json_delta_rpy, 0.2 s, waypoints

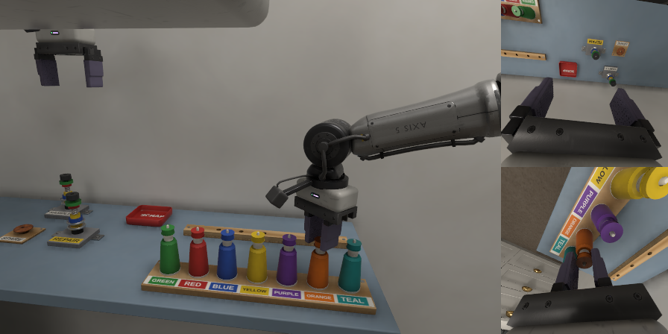R 352 -218 110, 0 0 -100, 65 76 0, 24. L 405 302 368, 0 0 -100, 0 100 0, 94. Base. Camera -161 -188 378, 94 19 -27, 20 -98 2

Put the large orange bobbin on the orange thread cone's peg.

{"right": {"position": {"x": 0.0, "y": -0.2, "z": 0.1}, "rotation": {"roll": 0.0, "pitch": 0.0, "yaw": -0.1}, "grip": 0.42}, "left": {"position": {"x": 0.0, "y": 0.0, "z": 0.1}}, "base": {"forward": 0.1, "left": 0.0, "turn_left": 0.0}}
